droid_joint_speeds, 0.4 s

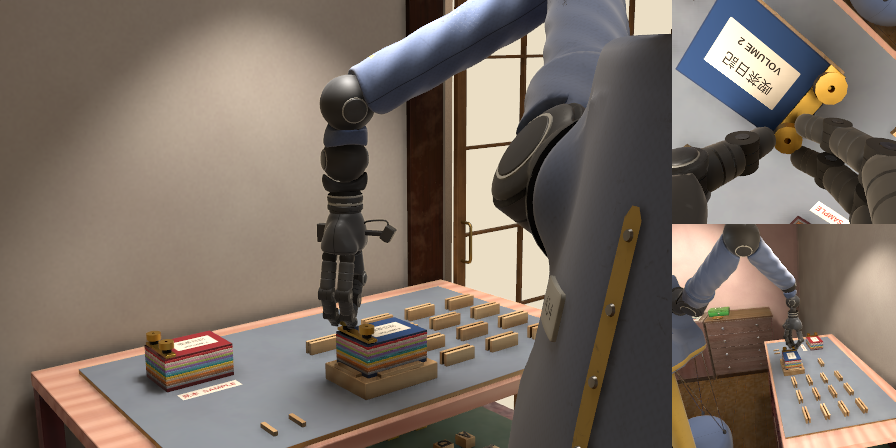R joints 38 129 -61 128 -59 14 36, 268 -739 132, 1 0 -100, 43 90 1, 14, tips 0 -19 176, 15 18 178, -15 17 177. Torso joints 618. Base. Camera 381 585 552, -7 -98 -20, -100 8 -2

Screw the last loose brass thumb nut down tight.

[0.11, -0.03, -0.02, 0.02, -0.09, -0.04, 1.79, 1.00, 0.000, 0.003, -0.003, 0.000, -0.003, 0.002, 0.000, 0.000, 0.000, 0.001, 0.000, 0.000, 0.000]
